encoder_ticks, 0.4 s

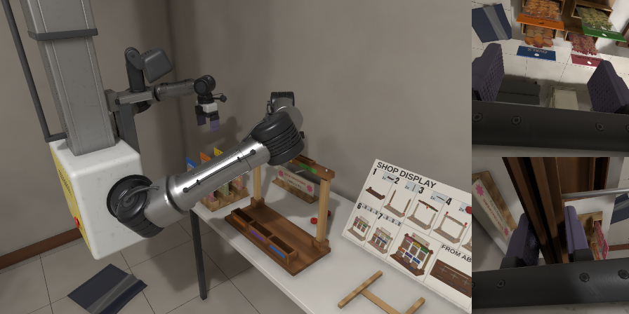R joints 123 32 -116 89 -62 85 139, 557 -180 310, 0 0 -100, -100 0 0, 29. L joints 107 45 -89 99 104 -101 56, 518 230 304, 0 0 -100, 0 -100 0, 94. Torso joints 187. Camera -167 -934 801, 52 73 -44, 80 -59 -4
3453,2412,734,3061,1343,3016,3635,29,3263,2560,1037,3180,3232,902,2685,94,187

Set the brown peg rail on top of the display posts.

3446,2414,730,3068,1336,3007,3639,17,3263,2560,1037,3180,3232,902,2685,94,187
